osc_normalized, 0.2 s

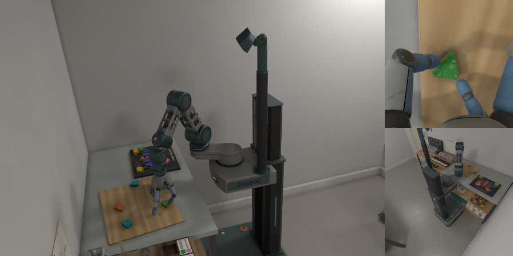R 461 134 39, 0 0 -100, 86 -51 0, 44, tips 0 -31 158, 124 0 138, 0 32 158, -124 0 138. Base. Camera 544 1518 1042, -17 -90 -41, -97 22 -8

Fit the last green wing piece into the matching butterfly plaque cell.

[-0.002, -0.001, -0.040, 0.000, 0.000, 0.000, 0.58, 0.000, 0.027, 0.000, 0.000, 0.000, 0.000, 0.000, -0.024, 0.000, 0.000, 0.000, 0.000, 0.000, 0.000, 0.000]
